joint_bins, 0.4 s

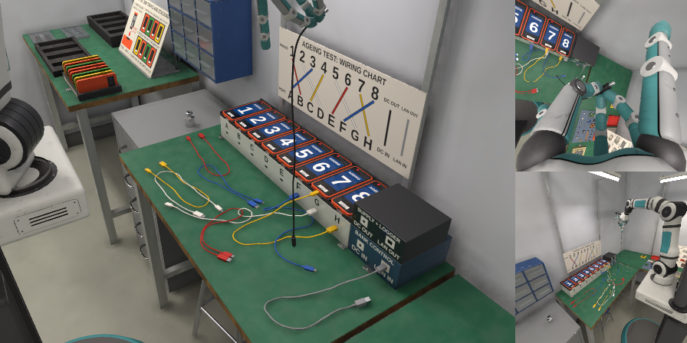R joints 30 0 86 2 55 87, 583 -293 624, 56 -29 -78, -46 -89 0, 6, tips 0 -10 146, 98 -32 141, 7 9 146, -7 9 146, -100 -32 140. Torso joints 737. Base. Camera 75 -950 861, 42 71 -57, 85 -52 -1

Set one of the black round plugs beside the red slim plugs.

135 135 128 129 119 126 8 128 128 128 128 128 128 128 128 128 128 128 128 128 128 128 128 128 128 128
